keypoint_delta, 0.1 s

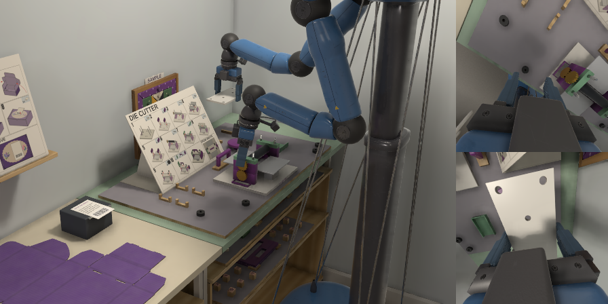R 9 787 2423, -3 100 2, -86 -3 52, 87. L 53 822 1861, -16 98 6, 9 -5 100, 51. Base. Camera 1001, 0 39 92, 100 -1 0

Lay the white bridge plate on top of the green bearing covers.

R527485450490501503506501493 L500532499492502489537503493 B500500500
